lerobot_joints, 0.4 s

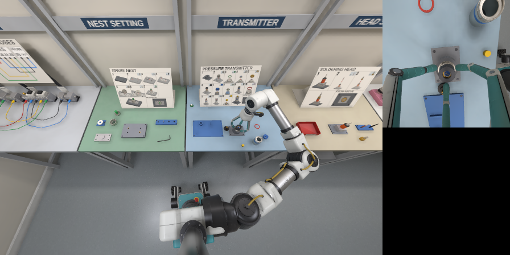R joints 78 69 -58 94 -96 106 64, 519 -390 923, 0 0 -100, -75 66 0, 47, tips 0 -30 199, 26 15 200, -26 15 200. Torso joints 271. Base. Camera 131 -18 1775, 44 -5 -90, -11 -99 -1
{"j1.pos": 78.3, "j2.pos": 68.6, "j3.pos": -57.9, "j4.pos": 94.2, "j5.pos": -95.7, "j6.pos": 105.9, "j7.pos": 64.5, "grip.pos": 27, "thumb_x.pos": 0.0, "thumb_y.pos": -29.9, "thumb_z.pos": 199.3, "index_x.pos": 26.2, "index_y.pos": 15.2, "index_z.pos": 199.9, "middle_x.pos": -26.1, "middle_y.pos": 14.9, "middle_z.pos": 199.5, "t1.pos": 270.9, "forward.pos": 0.0, "left.pos": 0.0, "turn_left.pos": 0.0}

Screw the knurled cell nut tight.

{"j1.pos": 78.3, "j2.pos": 68.7, "j3.pos": -58.0, "j4.pos": 94.3, "j5.pos": -95.7, "j6.pos": 105.7, "j7.pos": 18.1, "grip.pos": 27, "thumb_x.pos": 0.0, "thumb_y.pos": -30.9, "thumb_z.pos": 199.2, "index_x.pos": 26.2, "index_y.pos": 15.3, "index_z.pos": 199.9, "middle_x.pos": -26.8, "middle_y.pos": 15.7, "middle_z.pos": 199.4, "t1.pos": 270.9, "forward.pos": 0.0, "left.pos": -0.1, "turn_left.pos": 0.0}
